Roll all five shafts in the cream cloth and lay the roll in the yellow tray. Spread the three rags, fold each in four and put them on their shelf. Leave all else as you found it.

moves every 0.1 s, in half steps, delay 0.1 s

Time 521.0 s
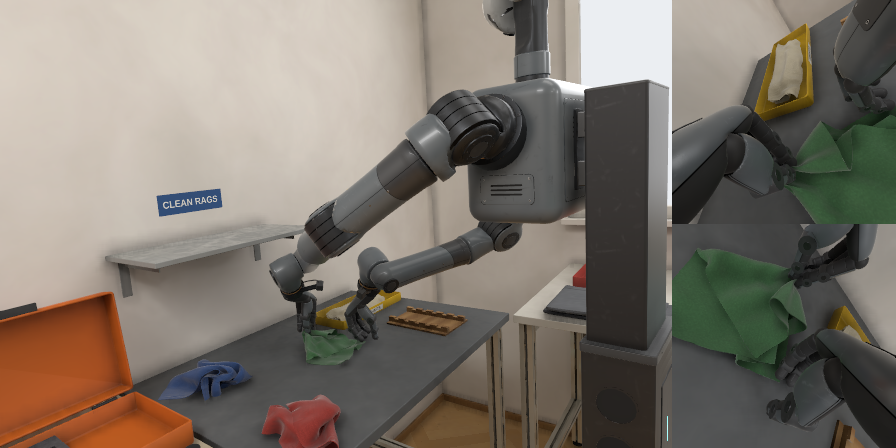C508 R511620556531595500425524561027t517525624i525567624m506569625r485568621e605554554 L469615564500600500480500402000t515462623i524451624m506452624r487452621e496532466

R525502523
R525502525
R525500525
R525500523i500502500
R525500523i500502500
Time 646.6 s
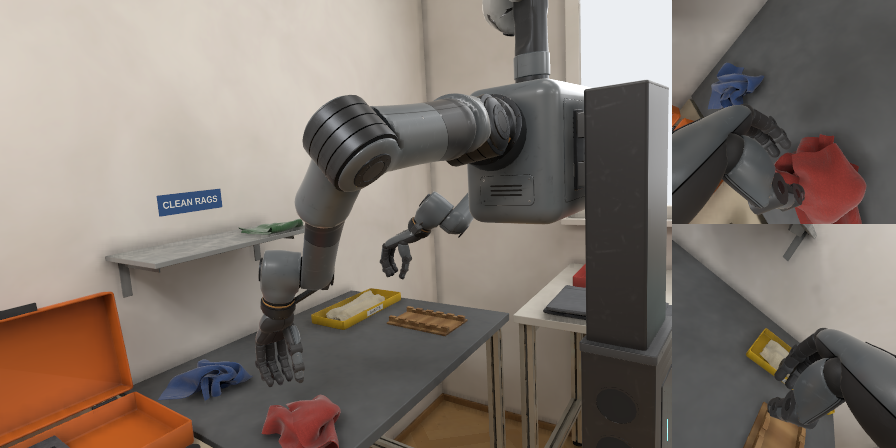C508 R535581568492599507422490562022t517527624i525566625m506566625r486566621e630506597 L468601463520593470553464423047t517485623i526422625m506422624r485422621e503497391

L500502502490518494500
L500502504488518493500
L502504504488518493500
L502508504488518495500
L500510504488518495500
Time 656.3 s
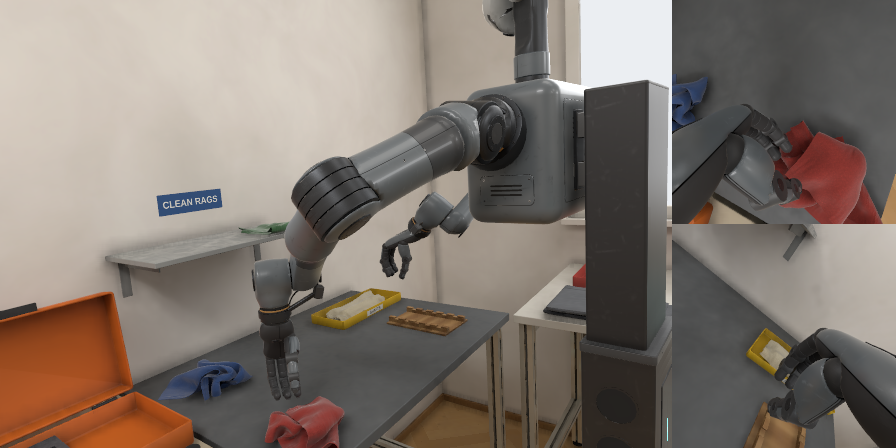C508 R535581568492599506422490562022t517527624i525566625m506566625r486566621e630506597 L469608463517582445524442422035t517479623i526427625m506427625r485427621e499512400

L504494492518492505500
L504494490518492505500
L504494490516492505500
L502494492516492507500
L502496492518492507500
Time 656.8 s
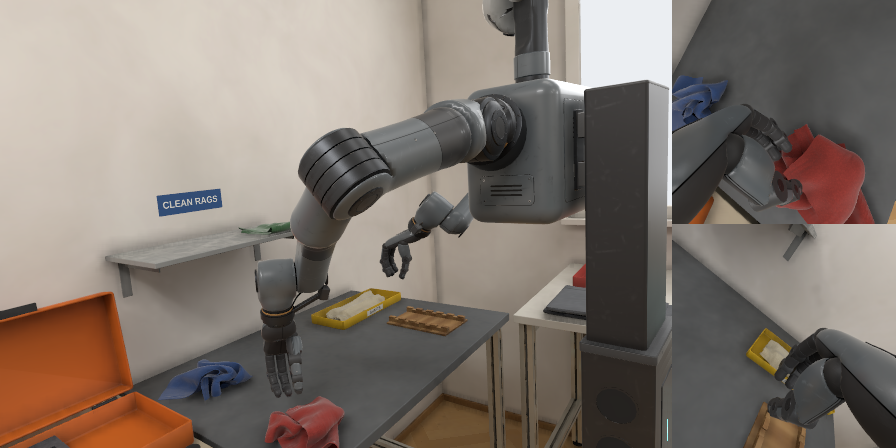C508 R535581567492599506422490562022t517527624i525566625m506566625r486566621e630506597 L470607462516590460533457416036t517479623i526427625m506427625r485427621e502503393

L502500492518492507500
L502504494518492507500
L502508494518492509500
L504508494518492509500
L504508494516492507500
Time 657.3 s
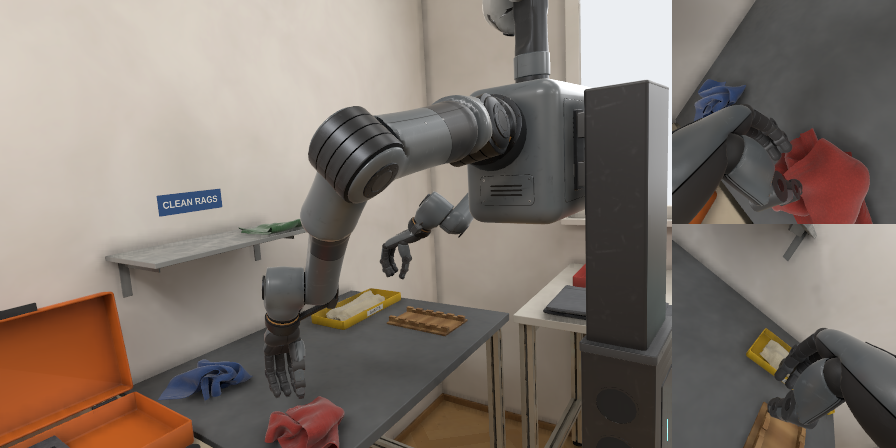C508 R535581567492599506422490562022t517527624i525566625m506566625r486566621e630506597 L470608461511597478543476413036t517479623i526427625m506427625r485427621e507499388

L502508494516494507500
L502508494518494509500
L504508494518492511500
L504510494516492509500
L502518494516494509500
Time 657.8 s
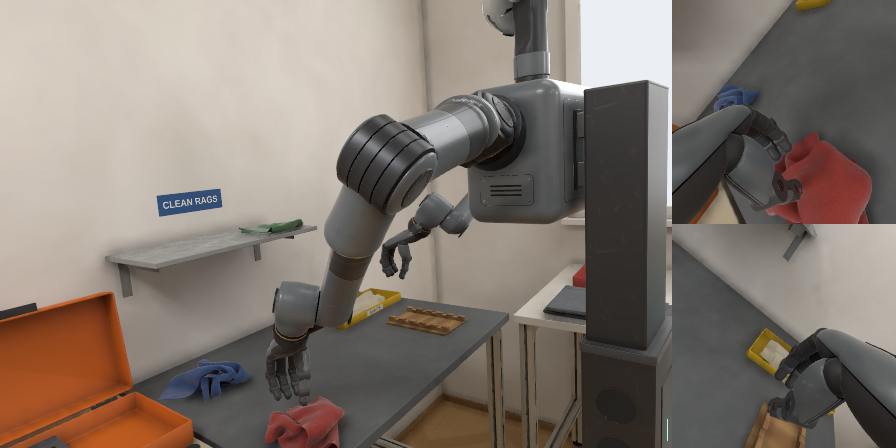C508 R535581567492599506422490562022t517527624i525566625m506566625r486566621e630506597 L471610460505600493549491413036t517479623i526427625m506427625r485427621e516505382

L500528496514496509500
L502536496508496506500
L502534498504498502500
L500522500
hold
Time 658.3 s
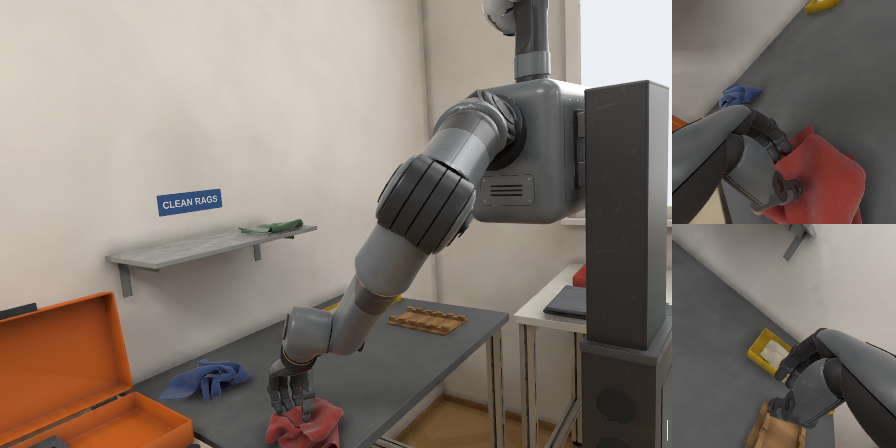C508 R535581567492599507422490562022t517527624i525566625m506566625r486566621e630506597 L471618459501600500551500414036t517479623i526427625m506427625r485427621e523515381

hold
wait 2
L500498502502500502500t500496501i500505500m500505500r501506500
L498498502504500502500
L498498500504500502500t500496500i500505500m500506500r501506500
L500498500504500502500t500495500i500505500m500506500r501506500
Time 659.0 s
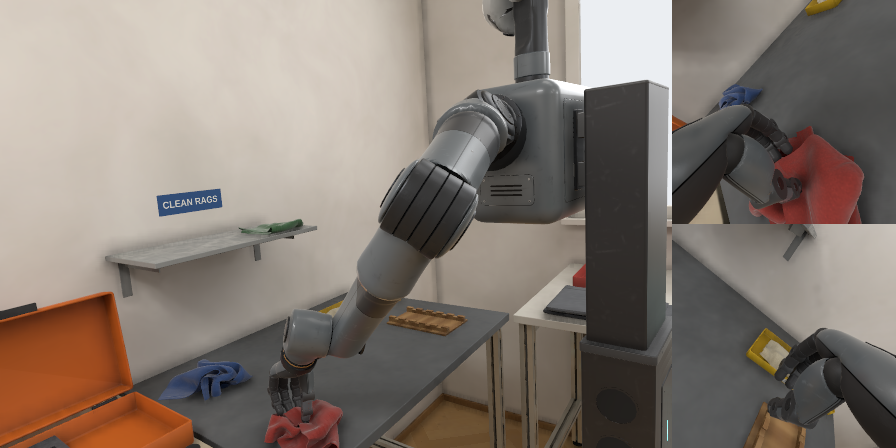C508 R535581567492599507422490562022t517527624i525566625m506566625r486566621e630506597 L471618460499600502551502414027t517476624i525432625m506432625r486433621e525516380

L500498502t500495500i500505500m500506500r501506500
L500498502502500502500t500496500i499505500m500506500r501506500
L500498502504500502500t500495500i499506500m500506500r501506500
L500498502504500502500t500495500i499506500m500506500r501506499
Lt500495500i499506500m500506500r501506499
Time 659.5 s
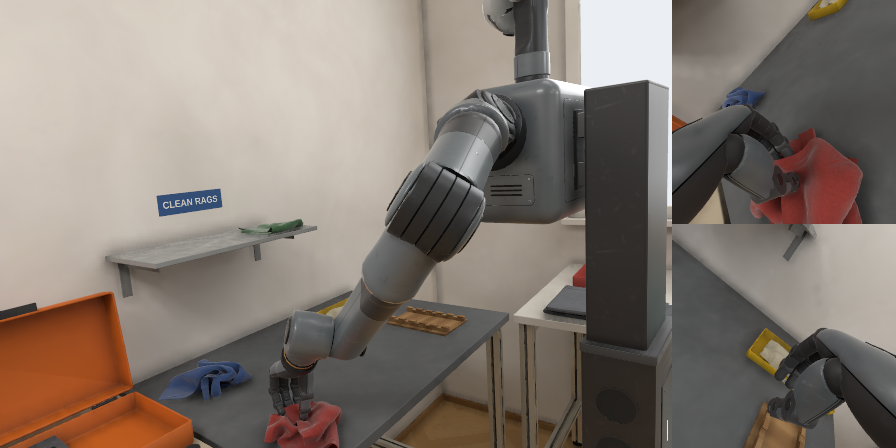C508 R535581567492599506422490562022t517527624i525566625m506566625r486566621e630506597 L471617460498600505551505414013t517470624i525439625m506441625r486441621e526517380

Lt500494500i499506500m500506500r501506500
L500498502t500494500i499506500m500506500
Lt500494499i499507499m500506499r500505500
Lt500493499i499508498m500506499r500505500
Lt500495499i499506498m500502499
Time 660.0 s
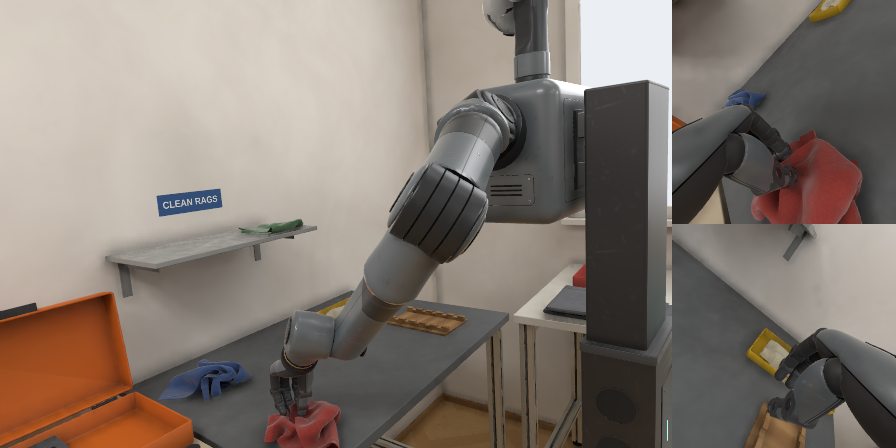C508 R535581567492599507422490562022t517527624i525566625m506566625r486566621e630506597 L471617460497600505551506414000t517464624i524446626m506449625r487450621e527517380

L500498500t501486496i499509497m500504498
Lt503474490i499515494m500508496
Lt505466484i498520491m500511494
hold
hold
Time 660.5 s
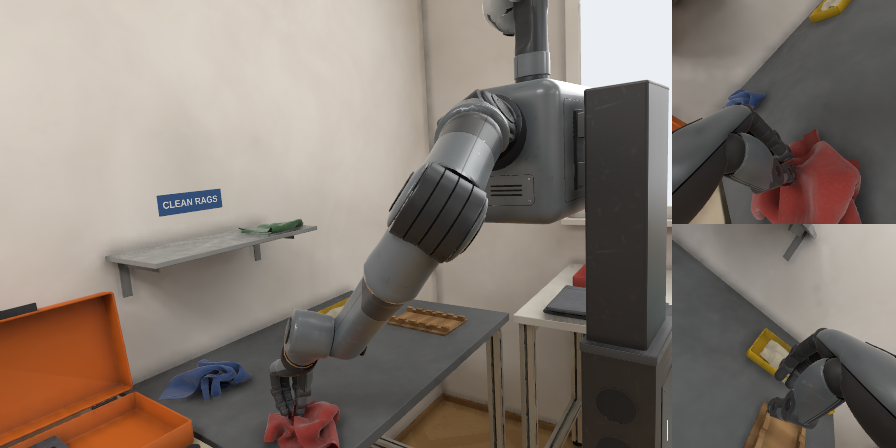C508 R535581567492599507422490562022t517527624i525566625m506566625r486566621e630506597 L471617460497600505551506414000t516461624i524448625m506450625r487452621e527517380

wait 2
R498502500498500502500 L498482504i498521491
R494502500496500504500 L498462508500498500500
R492504502494500504500 L497446512500496500500
R492506502492500506500 L495434516502496500500t506467484m500511494
R490506502492500508500 L495428520502494502500
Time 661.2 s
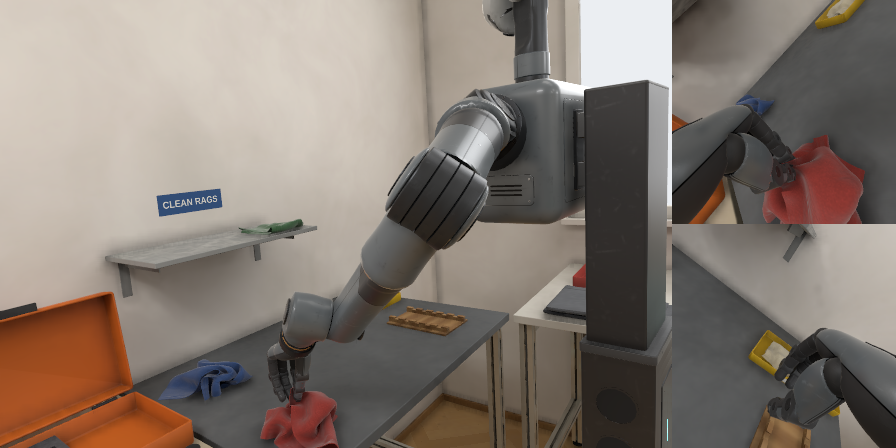C508 R533582567489599502423490563022t517527624i525566625m506566625r486566621e631506597 L470606463497600506553506415000t515462624i524449625m506451625r487452621e526511378

R488506499492498508500 L497430524502494502500
R486506499490498508500 L497430528504494502500
R486508499490498508500 L497432530504492502500e502480494
R488510497490498510500 L497432530506492504500e504486496
R488508497490500510500 L499432530506492504500
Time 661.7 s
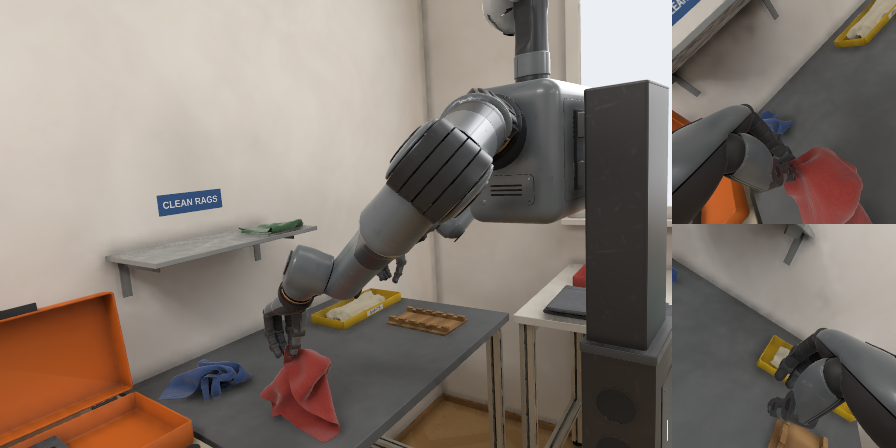C508 R529584567481598492422490562022t517527624i525566625m506566625r486566621e632508596 L468585471493599509559512420000t515462624i524449625m506451625r487452621e527505376

R488508497490500510500 L499434530506492504500
R488508497490498508500 L499434532506492504500m500510495
R488510497490498508500 L499432532504492504500
R486510497490498510500 L499432532504492504500
R486510497490498510500 L500436536506492504500
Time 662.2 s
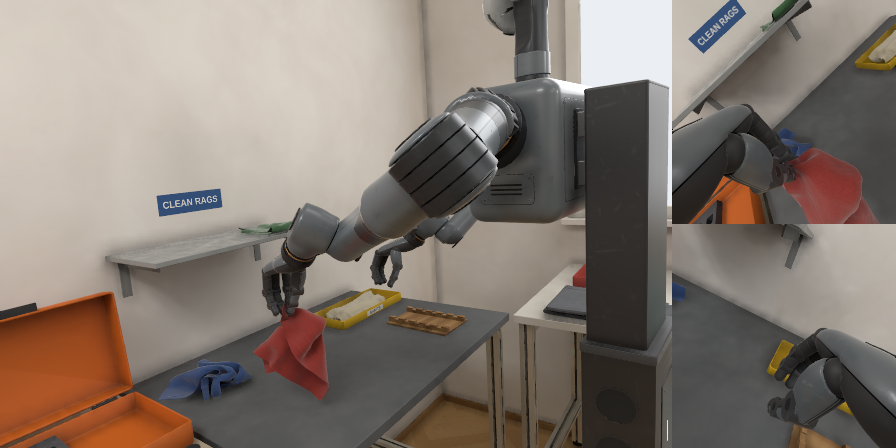C508 R525586566474595483422490562022t517527624i525566625m506566625r486566621e634512595 L468568479489599513564517425000t515462624i524449625m506451625r487452621e527504376

R486508495490500508500 L502438540506492504500
R486508493490500508500 L504440544504490504500
R484508495492498510500 L506444548504490504500e463504520
R484510495492498510500 L508450552506490504500e451482524
R484510495490500508500e496514496 L510454554506490504500e431420533
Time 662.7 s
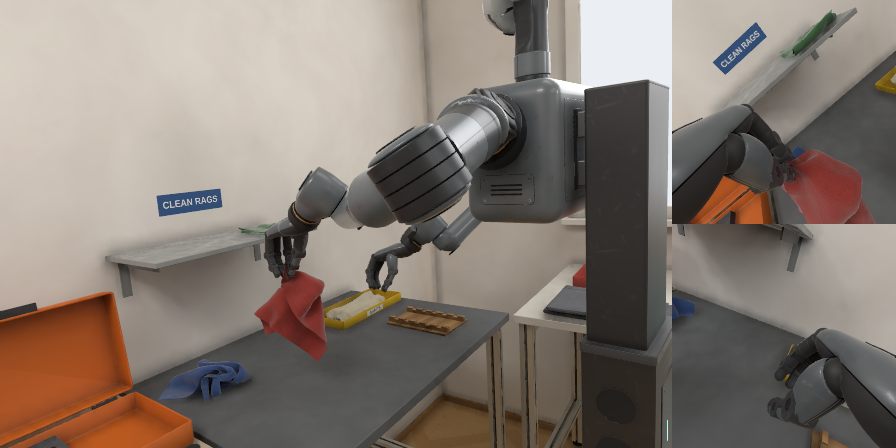C508 R521588564467591474422490562022t517527624i525566625m506566625r486566621e634516594 L469552492484597516570523432000t516462624i524449625m506451625r487452621e519505380

R484510493490500508500 L512456557504490504500e420366549
R484508495490498510500 L513460561504492504500e427348571
R488508497490498510500 L513468561504494504500e444346590
R490508498492500508500 L514474557504494502500e468350605
R490508496492500508500 L516486557502494502500e481372617
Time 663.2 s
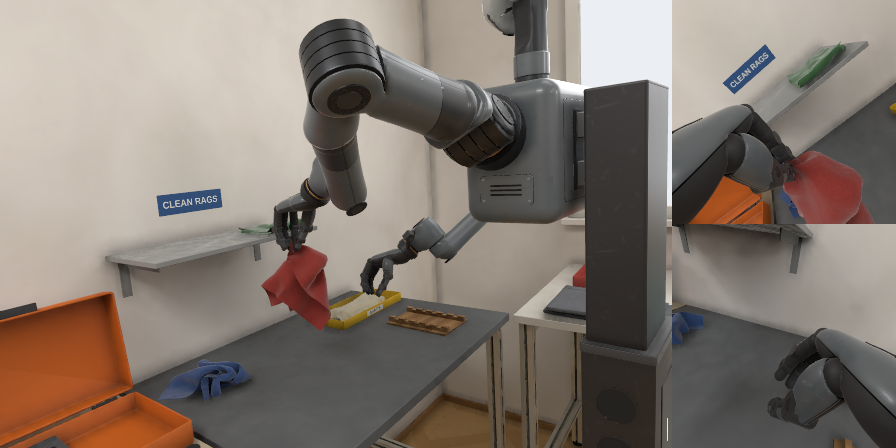C508 R517591562461585465423490563022t517527624i525566625m506566625r486566621e634521592 L472542508478596518573528438000t516462624i524449625m506451625r487452621e502465401

R490508496492498508500 L517496565502494502500e485404623
R490506498492498506500 L523510569e483444615
R490506500492500506500 L523516569e484476601
R494506500494500506500 L520518559e485496577
R496504498496500504500 L516512543e488508552
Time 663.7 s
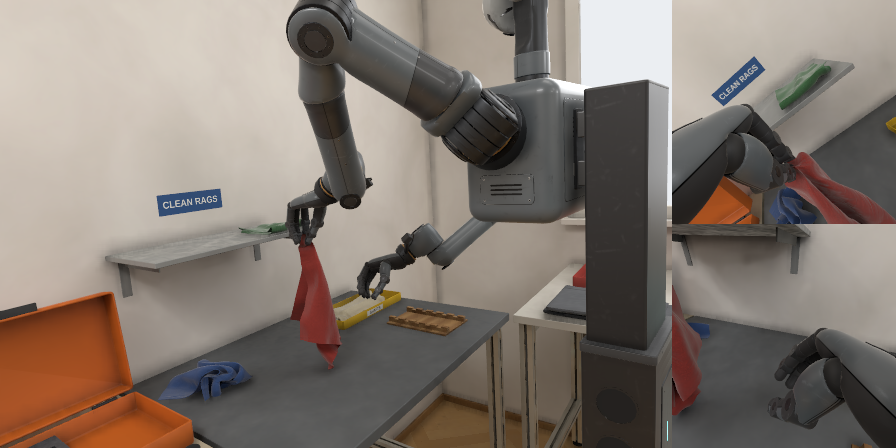C508 R514592562456580458423490563022t517527624i525566625m506566625r486566621e635527589 L478544527477596519575530440000t516462624i524449625m506452625r487452621e498451430

R498502496498500502500 L511506524e491510526
hold
hold
hold
hold
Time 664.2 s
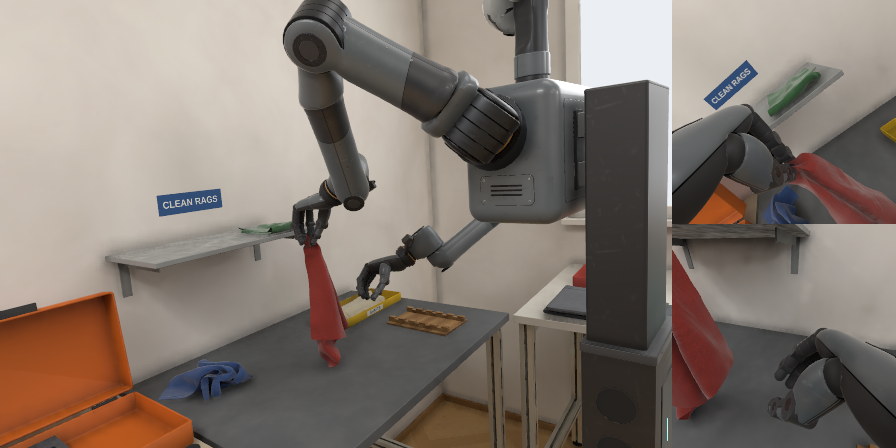C508 R514593561456579458423490563022t517527624i525566625m506566625r486566621e635528588 L479545529477595519575530440000t516462624i524449625m506452625r487452621e497452434

hold
hold
hold
hold
hold
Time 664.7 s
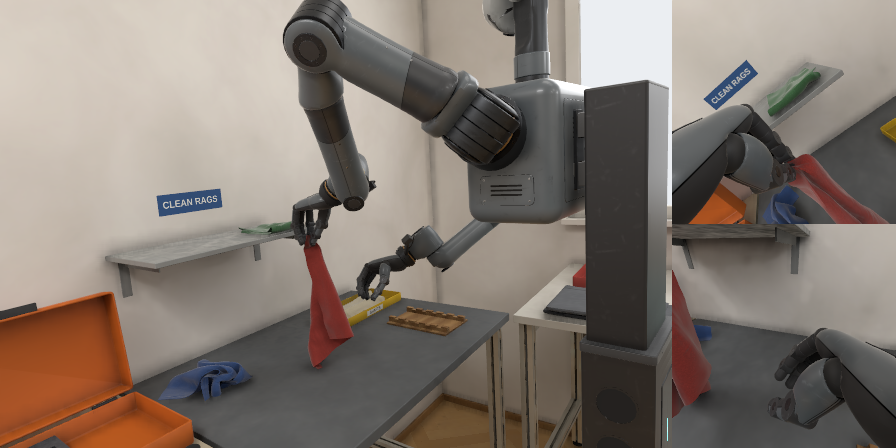C508 R514593561456579458423490563022t517527624i525566625m506566625r486566621e635528588 L479545529477595519575530440000t516462624i524449625m506452625r487452621e497452433

hold
hold
hold
hold
hold
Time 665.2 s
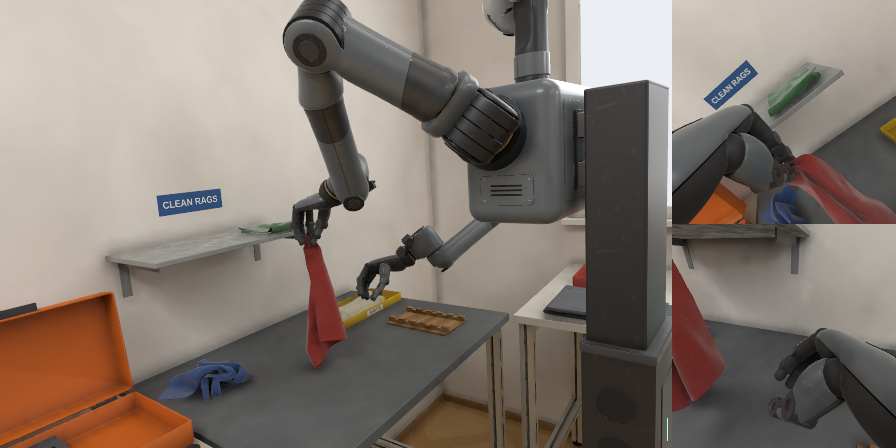C508 R514593561456579458423490563022t517527624i525566625m506566625r486566621e635528588 L479545529477595519575530440000t516462624i524449625m506452625r487452621e497452433

hold
hold
hold
hold
hold
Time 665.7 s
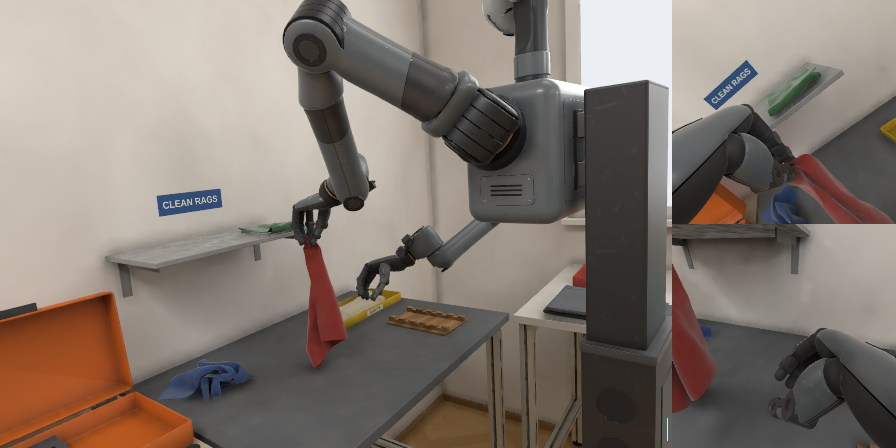C508 R514593561456579458423490563022t517527624i525566625m506566625r486566621e635528588 L479545529477595519575530440000t516462624i524449625m506452625r487452621e497452433

hold
hold
hold
hold
hold
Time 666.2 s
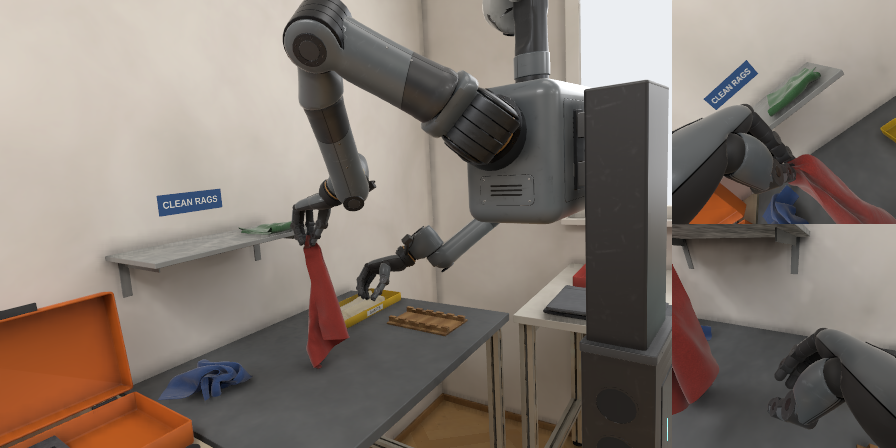C508 R514593561456579458423490563022t517527624i525566625m506566625r486566621e635528588 L479545529477595519575530440000t516462624i524449625m506452625r487452621e497452433

hold
hold
hold
hold
hold
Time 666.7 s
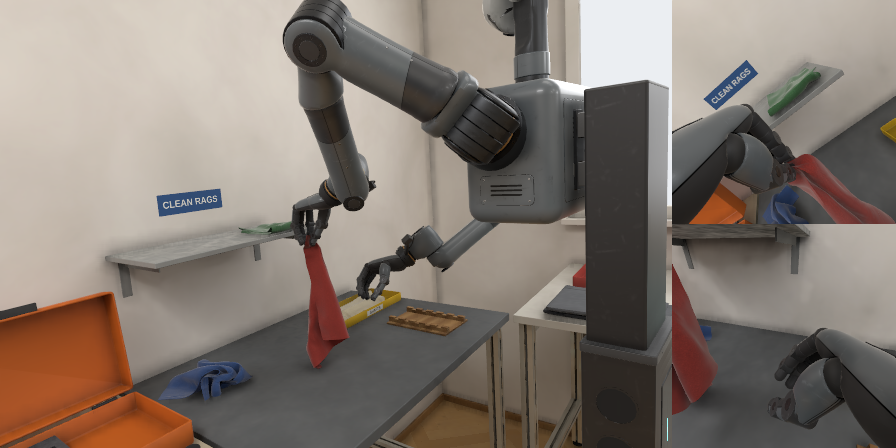C508 R514593561456579458423490563022t517527624i525566625m506566625r486566621e635528588 L479545529477595519575530440000t516462624i524449625m506452625r487452621e497452433

hold
hold
hold
hold
hold
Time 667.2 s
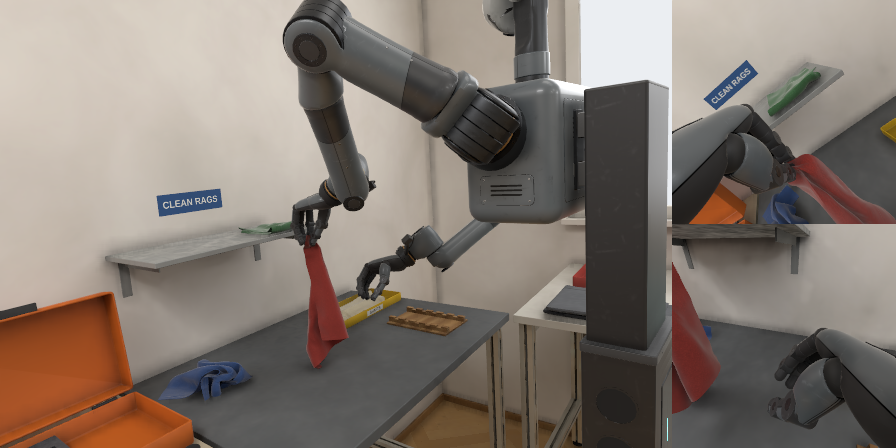C508 R514593561456579458423490563022t517527624i525566625m506566625r486566621e635528588 L479545529477595519575530440000t516462624i524449625m506452625r487452621e497452433

hold
hold
hold
R498500500 L500500500498506500500
R498500500498498500500 L500500500498514498500
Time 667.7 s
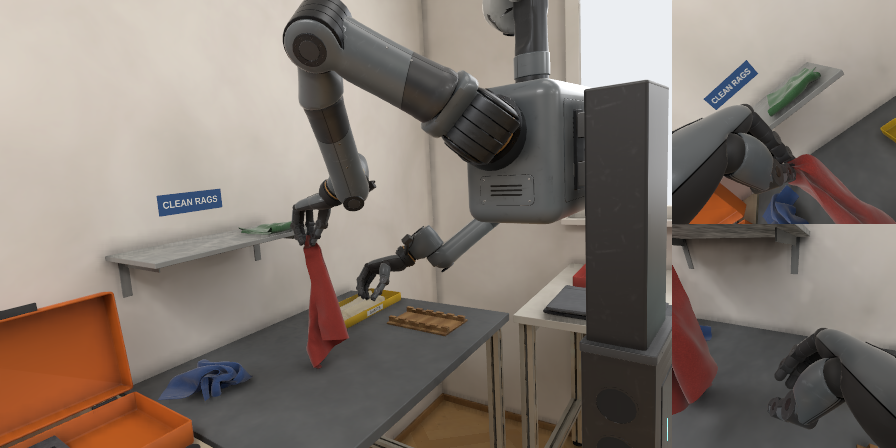C508 R514593561456579458423490563022t517527624i525566625m506566625r486566621e635528588 L479545529477596519573529439000t516462624i524449625m506452625r487452621e497452433

R498502500 L498500500498518498500
R498502500498498502500 L498498498498520498500
R496502498498496502500 L500498498498522496500
R496502500498496502500 L500500500498524496500
R496504500496498502500 L498500502498524498500
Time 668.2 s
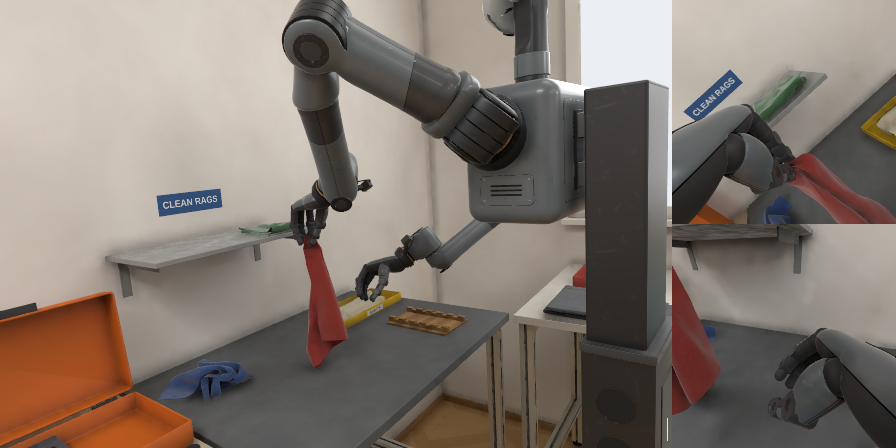C508 R513593561456578455421491560022t517527624i525566625m506566625r486566621e635529588 L479545529484597520559526423000t515462624i524449625m506451625r487452621e497454426

R496504500496498500500 L498500500496522498500
R496504500496496500500 L498500500496522498500
R494504500496496502500 L500500500498524498500
R494504500498496502500 L500500500498524496500
R496504498498496502500 L498498500496522498500
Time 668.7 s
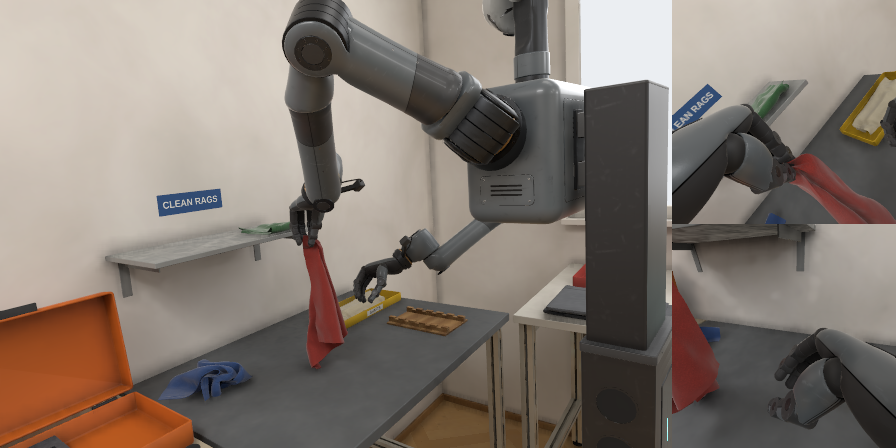C508 R511594561457576451419492558022t517527624i525566625m506566625r486566621e634530587 L479545529490597520543522413000t515462624i524449625m506451625r487452621e497456422

R496504500496496502500 L498500500496522498500
R496506500496496500500 L500500500496522498500
R494504500496496500500 L500500500496522498500
R494504500496496502500 L500500502498524498500t506467484
R494504500496496502500 L500500500498524498500
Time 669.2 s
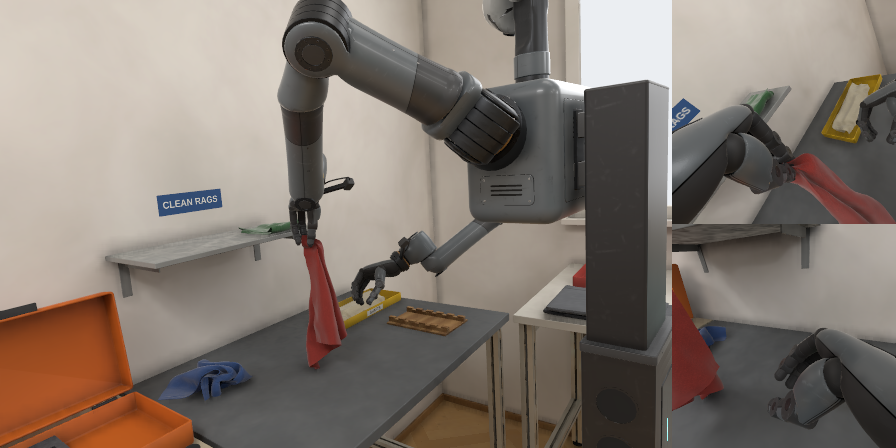C508 R510595560458573446417493555022t517527624i525566625m506566625r486566621e632531587 L479545529496598518524519405000t515461624i524449625m506451625r487452621e496457422

R496504500496496500500 L498500498496522500500
R496504500496496502500 L498500500496522500500
R494504500496496502500 L500500502496522500500
R496504500 L500500502496522500500
R496502498498496500500 L500498502496524500500
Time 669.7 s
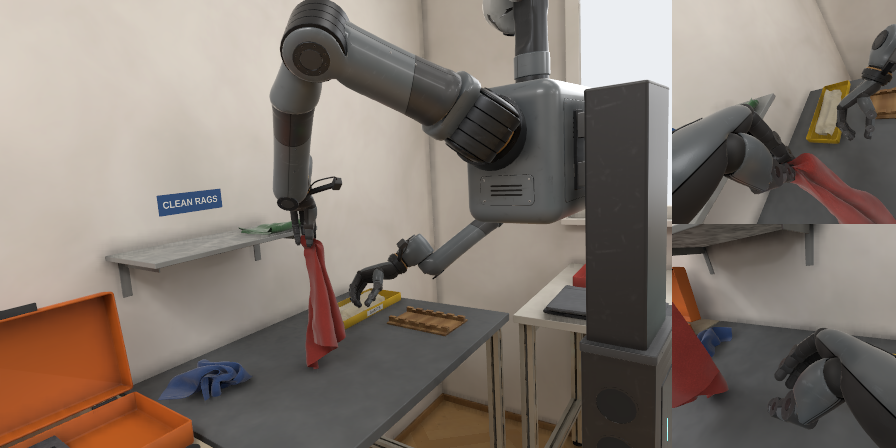C508 R509597560460571443415494552022t517527624i525566625m506566625r486566621e631532586 L478545529499599515503515401000t515461624i524449625m506451625r487452621e496457424

R496504500 L500500500496524500500
R496502500498498502500 L500500500496522500500m500511494
R498502498496498502500 L500500500496522500500
R498502500 L500500500496522500500
L500500500498518500500
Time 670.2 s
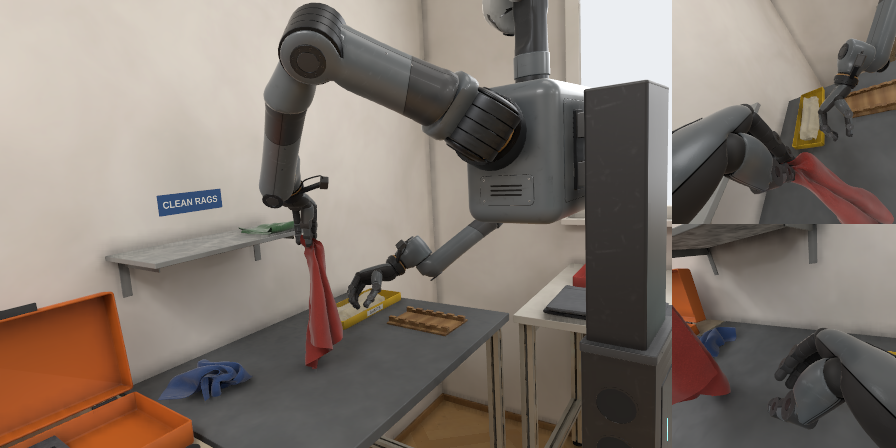C508 R508597560460570440414495551022t517527624i525566625m506566625r486566621e629533586 L478546529502599510481511402000t515461624i524449625m506451625r487452621e495457429

R498502500500498500500 L500500502498514500500
L500500500
hold
hold
hold
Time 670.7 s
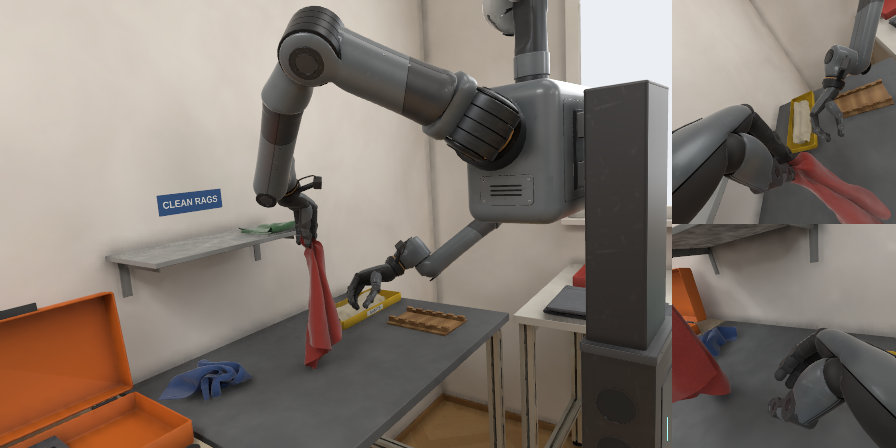C508 R507598560461570440413495550022t517527624i525566625m506566625r486566621e629533586 L478546529503600509475510404000t515461624i524449625m506451625r487452621e494457430

hold
hold
hold
hold
hold
hold
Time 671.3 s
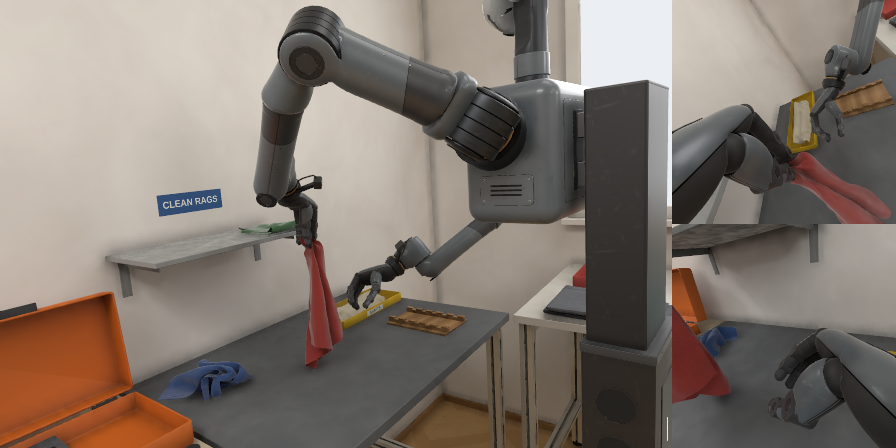C508 R507598560461570440413495550022t517527624i525566625m506566625r486566621e629533586 L478546529503600509475510404000t515461624i524449625m506451625r487452621e494457430

hold
hold
hold
hold
hold
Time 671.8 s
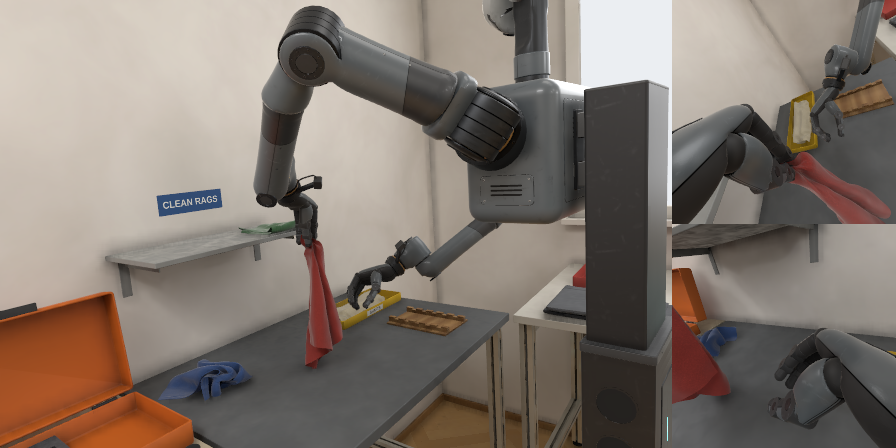C508 R507598560461570440413495550022t517527624i525566625m506566625r486566621e629533586 L478546529503600509475510404000t515461624i524449625m506451625r487452621e494457430

hold
hold
R498498500498496500500 L504500502502506502500
R496498500498492500500 L510500502502512502500
R494498498498488500500 L512500503504514502500
R494500498498486498500 L512500505504514502500
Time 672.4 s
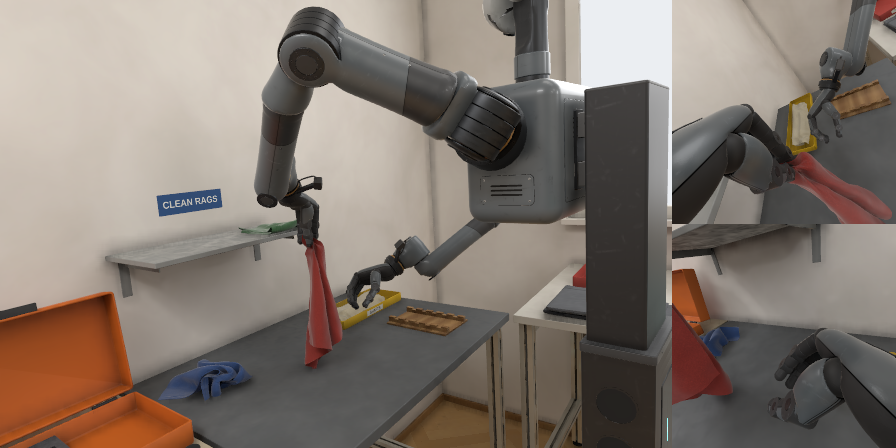C508 R507597560464569437412495546022t517527624i525566625m506566625r486566621e627531587 L480546530502599510470511405000t515461624i524449625m506451625r487452621e494458430

R494498498498486498500 L514498505504516502500
R494500498500486500500 L514498505504516502500
R494500498500486500500 L514500505504514502500
R494498500498486500500 L514500503504516502500
R494498500498486500500 L514500503504516502500
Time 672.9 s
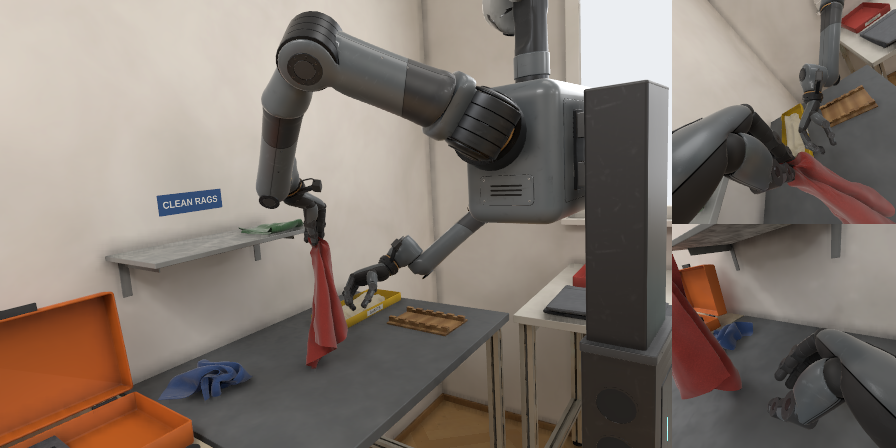C508 R506597559473568432406496534022t517527624i525566625m506566625r486566621e620527588 L483546531502599514456513411000t515461624i524449625m506451625r487452621e493460431

R494498498498486498500 L512500505504514502500
R494498496498488498500 L514500505504514502500e500498510
R492498498498488500500 L514500503504516500500e501494512
R494500498498486500500 L514498503504516500500e499496512
R494498498500486498500 L514498505506516502500e500498510
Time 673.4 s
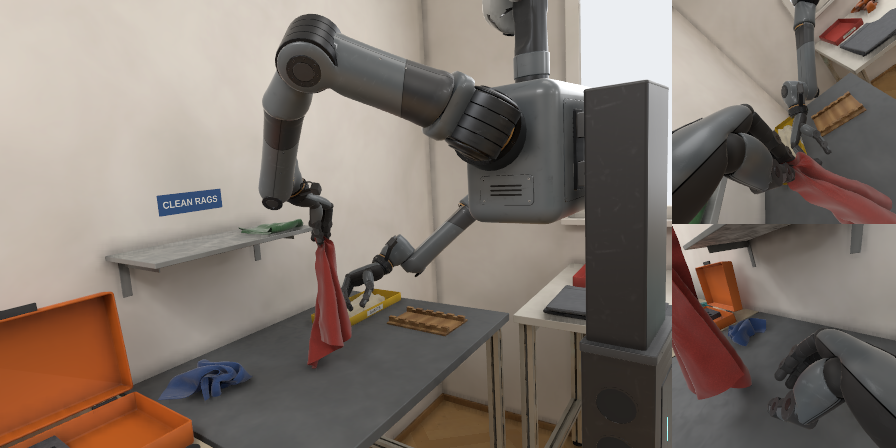C508 R504597558482567428402498522022t517527624i525566625m506566625r486566621e613525588 L487546532502598517443515419000t515461624i524449625m506451625r487452621e493459434

R494498498500486498500 L514500505506514502500
R492498498498486500500 L514500503504514500500
R492498498498486500500 L512500503504516500500
R494498498498486498500 L512500505504516500500
R494500498500486498500 L514500505504514500500
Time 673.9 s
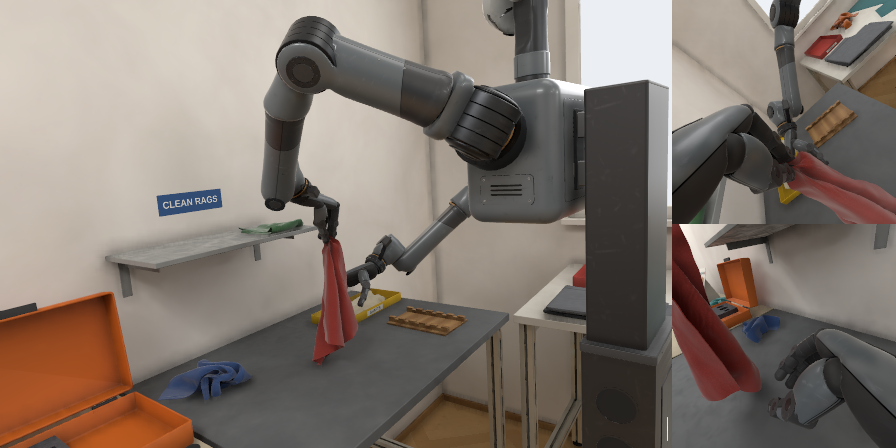C508 R503597557493566426400499508022t517527624i525566625m506566625r486566621e606523587 L491546533504598521432518429000t514461624i524449625m506451625r487452621e493460436

R494498498500488500500 L514500505504514502500
R494498498498490500500 L512500503504514502500
R496498498498490498500 L510500502504512500500
R498500498
L502500500
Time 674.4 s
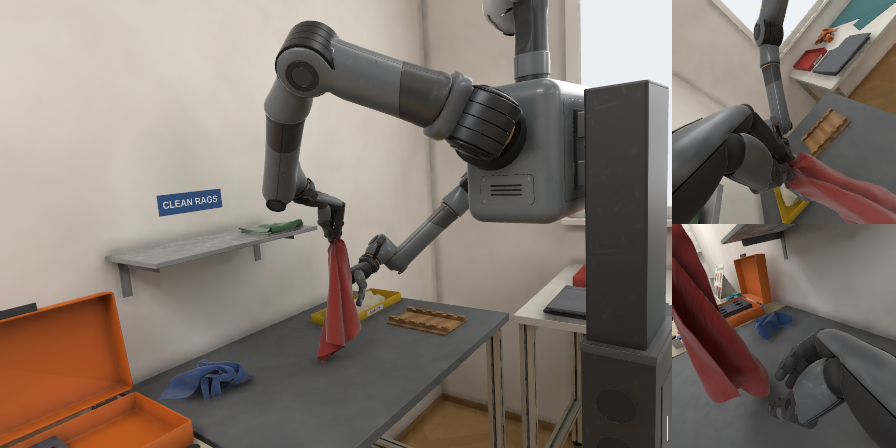C508 R502597557502566425400500498022t517527624i525566625m506566625r486566621e600523585 L494546535505597524424520438000t514461624i524449625m506451625r487452621e492461438

hold
hold
hold
hold
hold
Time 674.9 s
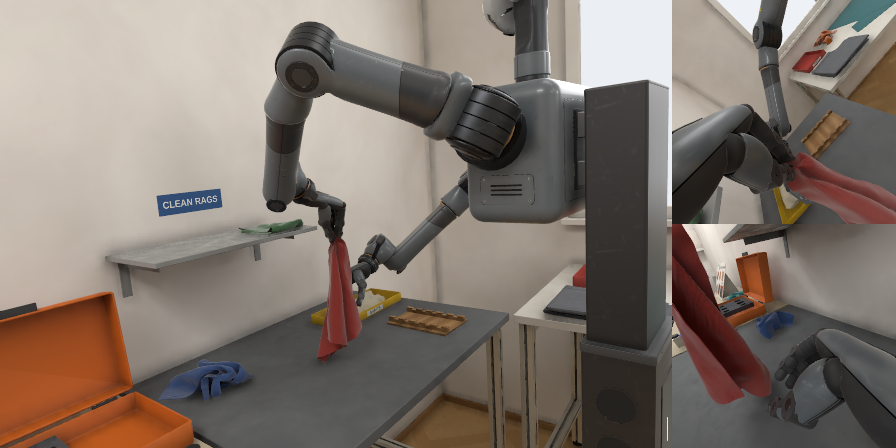C508 R502597556502566425400500498022t517527624i525566625m506566625r486566621e600523585 L494546535506597524424520438000t514461624i524449625m506451625r487452621e492461438

hold
R500498500
hold
hold
hold
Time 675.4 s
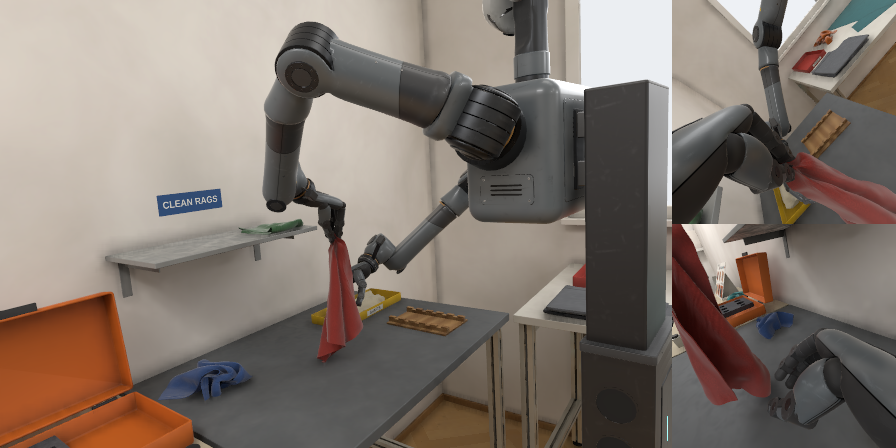C508 R502597557502566425400500498022t517527624i525566625m506566625r486566621e600523585 L494546535506597524424520438000t514461624i524449625m506451625r487452621e492461438

hold
hold
hold
hold
hold
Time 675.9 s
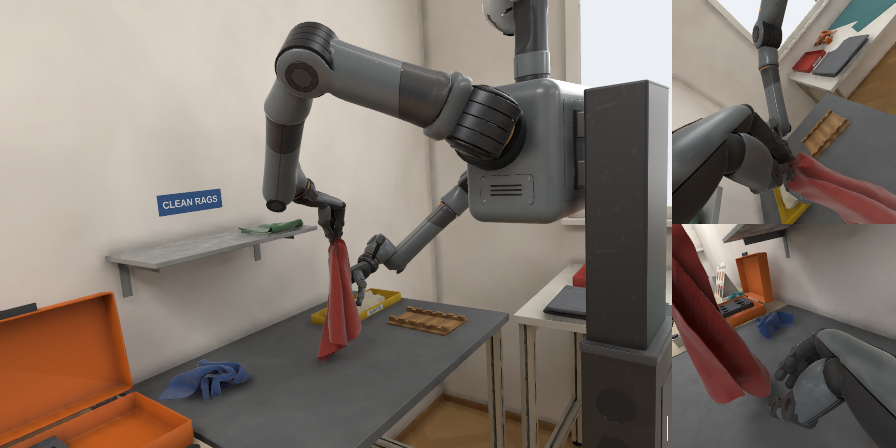C508 R502597557502566425400500498022t517527624i525566625m506566625r486566621e600523585 L494546535506597524424520438000t514461624i524449625m506451625r487452621e492461438

hold
hold
hold
hold
hold
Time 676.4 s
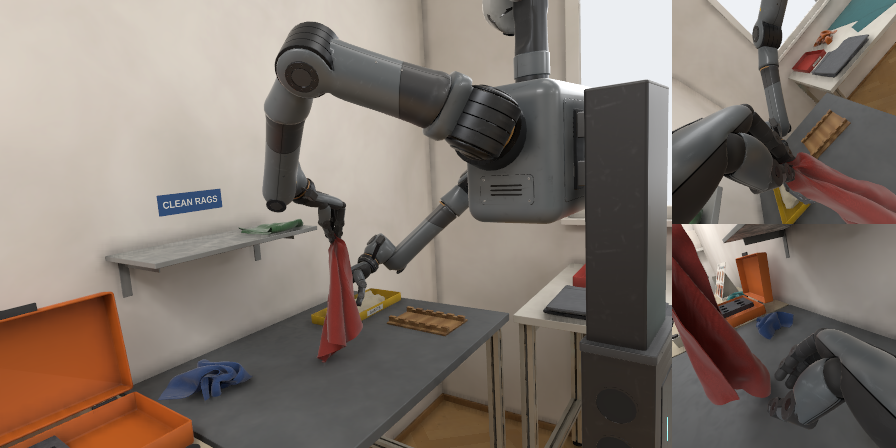C508 R502597557502566425400500498022t517527624i525566625m506566625r486566621e600523585 L494546535506597524424520438000t514461624i524449625m506451625r487452621e492461438

hold
R502500490500496500500t500498500i500502500m500502500r500502500
R503502480500492500500
R503502474502490502500
R503500474502490502500
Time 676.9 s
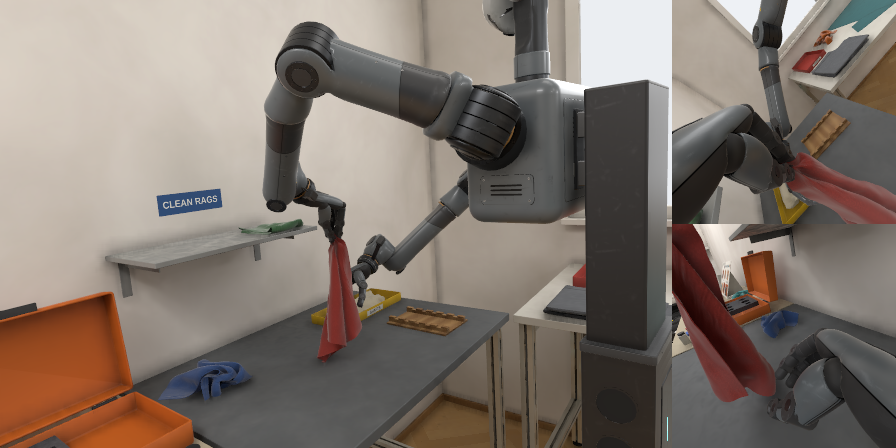C508 R502597553505566425400500493026t517526624i525568625m506568625r486568621e599523584 L494546535506597524424520438000t514461624i524449625m506451625r487452621e492461438

R503500472500490500500
R503500472500490500500
R503500470500492500500
R503500470500494500500
R505500470500496500500
